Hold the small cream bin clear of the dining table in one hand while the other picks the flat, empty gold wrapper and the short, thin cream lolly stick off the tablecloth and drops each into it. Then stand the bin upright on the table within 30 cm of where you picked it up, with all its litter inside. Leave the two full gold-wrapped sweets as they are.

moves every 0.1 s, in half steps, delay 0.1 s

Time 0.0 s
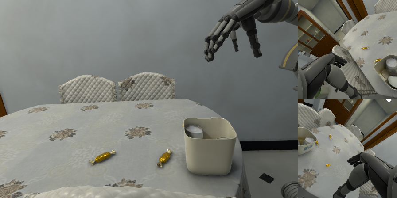C519 R588521456500600500400500506081t513490603i518589604m503590605r489590602l476588586e686495467 L548514346500600500600500495080t513510603i518411604m503410605r489410602l476412586e575496269

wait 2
Li501500500r500509501l500502501
Lm501500500r500536496l502520506
Li502500500m502500500r502554473l505545497
Lr502544457l506551473
Lr502520462l504532460
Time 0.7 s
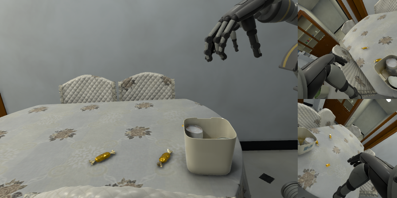C519 R588521456500600500400500506081t513490603i518589604m503590605r489590602l476588586e686495467 L548514346500600500600500495080t513510603i519411604m504410605r490447596l479435591e575496269

Ll501510469
Ll500500488
Lr500500498l500500496
Rm500499500 Lr500499497
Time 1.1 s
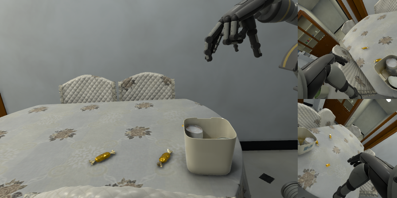C519 R588521456500600500400500506081t513490603i518589604m503590605r489590602l476588586e686495467 L548514346500600500600500495080t513511603i520411604m505411605r491467559l482468552e575496269

Ri498500500m500484499r500491501l500498501 Lr500500498
Ri496500500m500463488r500464495l502480506
Ri496500500m501453468r502446473l505455497 Lr500500499
Ri497500500m502465463r502457456l506449473
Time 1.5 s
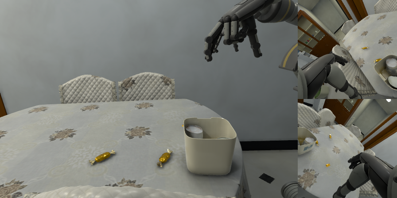C519 R588521456500600500400500506073t513490603i515589604m503561599r489565601l477575591e686495467 L548514346500600500600500495080t513511603i520411604m505411605r492467556l482468550e575496269

Rl503468461
Rm501496489l502490471
Rm500499494l500500486
Rr500501496 Li500501501
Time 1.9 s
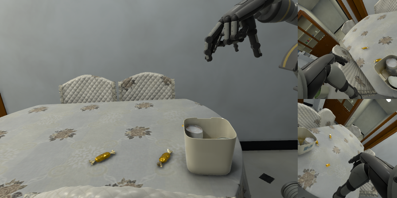C519 R588521456500600500400500506061t513489603i513589604m505536566r491533559l482533554e686495467 L548514346500600500600500495080t513511603i520411604m505411605r492467556l482468550e575496269

R496506500500498500500t500503501i500497501m500500497l500500497 L500506502500506500500t500496501i500506501m500504500
R490516499500494500500t500507501i500493501 L500514504502514502500t500493501i500510501m500507500
R482530496500486500500t500509499i500490498 L497524506504522502500t500490501i500511500m500510500
R474542496500480500500t500510494i500490493 L497532510506528505500t500490500m500511500
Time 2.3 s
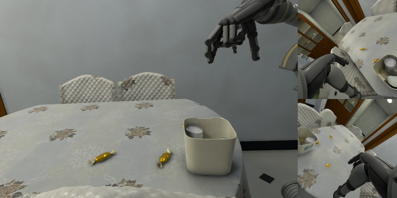C519 R587522456500600500400500504056t513492604i513585605m505536563r491534556l482532550e685496468 L549516347500600500599500490078t513507604i520418606m505414605r492467556l482468550e575497268

R468550495500476500500t500511489i500491489 L497536512506534505500t500490500i500506499m500511500
R466554495500476500500t500511488i500491489 L497536510506536505500t500489500i500507500m500511500
R466554495500476500500t500510491i500491493 L497536510506536505500t500489500i500510500m500511500
R466556495500476500500t500505498i500501500 L499538510506536505500t500488500i500511500m500511500
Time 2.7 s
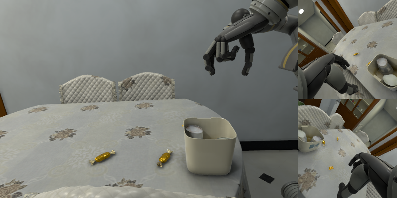C519 R579534454500600500401500485032t513509593i513569593m505536562r491534556l482532550e679501474 L548524349497600505593505463050t513492605i520429605m505430605r492467556l482468550e574506263

R466556495500474500500t500507499i501492498m500500499r500500498l501500499 L497538512506536505500t500494500i500503500m500503500
R464554495500474500500t500502499i500497499m500501500r500500499l501500500 L497536512506536505500t501479495i499510498m500510497r500500498l501499498e504538480
R466554495500476500500t500503499i500498499m500500501 L497536510506536505500t500501500i500502500m500502500r500499500l501500500e506538478
R466556495500476500500i500499500m500500501 L499538510506536505500t500501500i500502500m500502500e506538480
